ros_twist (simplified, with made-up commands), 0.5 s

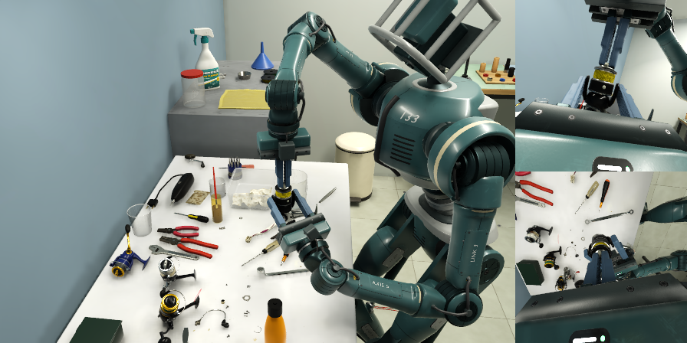R 427 69 1058, -1 0 -100, -100 7 1, 4. L 426 71 1009, 22 -87 44, -97 -21 6, 56. Base. Camera 691 967 1609, -19 -85 -49, -97 23 -2

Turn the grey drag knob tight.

right_twist: {linear: {x: 0.000, y: 0.000, z: 0.002}, angular: {x: 0.00, y: -0.01, z: 0.04}}
right_gripper: {position: 0.040}
left_twist: {linear: {x: 0.000, y: 0.000, z: 0.000}, angular: {x: 0.00, y: 0.00, z: 0.00}}
left_gripper: {position: 0.046}
cmd_vel: {linear: {x: 0.000, y: 0.000}, angular: {z: 0.000}}
